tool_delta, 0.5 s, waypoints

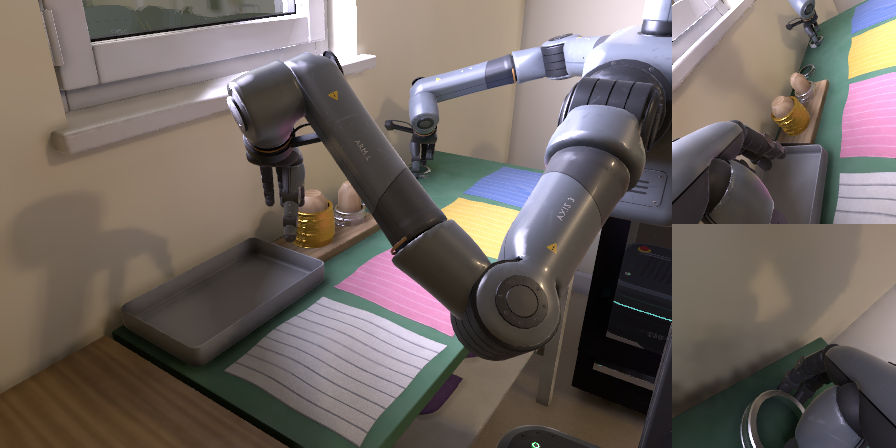R 217 546 1496, -3 100 3, 25 -2 97, 65, tips 17 6 123, 27 88 124, 6 89 125, -13 40 61. L -76 339 747, 0 100 1, 5 1 -100, 96, tips 17 13 122, 29 -106 123, 6 -107 125, -18 -107 121. Base. Camera 1344, -1 43 90, 100 3 0

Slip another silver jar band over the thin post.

R501500471500500500485t501512500i500494500m500494500r500501496 L500500500 B500500500
